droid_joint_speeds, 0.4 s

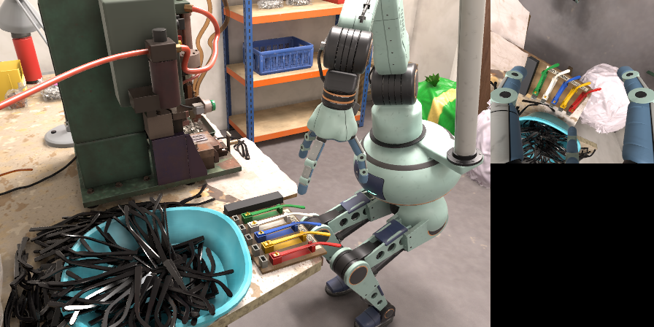R joints -42 12 92 -17 65 -41, 409 292 142, 9 -6 -99, 2 100 -5, 142, tips 0 -82 146, 71 41 146, -71 41 146. Torso joints 50. Base. Camera 848 926 593, -34 -80 -49, -92 40 -3

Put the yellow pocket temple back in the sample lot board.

done
